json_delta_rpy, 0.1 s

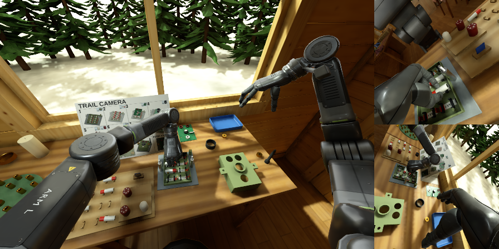R 461 -391 287, 0 0 -100, 50 87 0, 96, tips 15 -12 123, 21 106 124, 4 106 125, -13 107 122, -28 104 102. L 454 -25 28, 0 0 -100, 100 -5 0, 0, tips 15 -37 124, 16 -59 125, 7 -45 63, -10 -43 56, -22 -42 51. Base. Camera 97 -22 563, 74 -17 -65, -22 -98 1

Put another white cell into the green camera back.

{"left": {"position": {"x": -0.7, "y": -0.2, "z": -1.3}}}
